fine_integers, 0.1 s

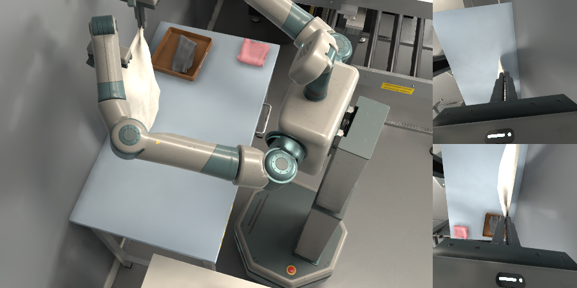R 743 -103 1347, 10 2 -99, 98 17 10, 6. L 700 146 1346, 10 1 -99, 98 17 11, 4. Base. Camera -71 810 2609, 24 -41 -88, -89 -45 -4
74341,-10319,134653,19795,23537,1203,564,70022,14628,134568,19786,23434,1186,379,0,0,0

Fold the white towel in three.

71271,-11096,130562,19844,23604,906,701,66934,14229,130466,19861,23718,1008,4,3,-2,-1
